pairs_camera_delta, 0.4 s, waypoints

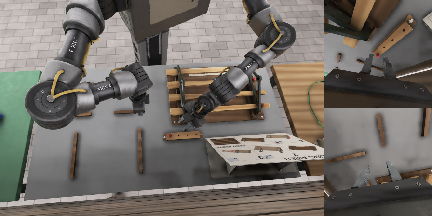R -98 -1 825, -3 36 93, -7 -93 36, 48. L 99 78 845, -39 50 77, 47 83 -30, 28. Base. Camera 920, 2 -36 -93

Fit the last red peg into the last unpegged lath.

R: position x=+0 y=+0 z=+0 | L: position x=-43 y=+38 z=+20 rotation rx=+0.0 ry=-0.5 rz=-1.4 | base forward=+0 left=+0 turn_left=+0.0
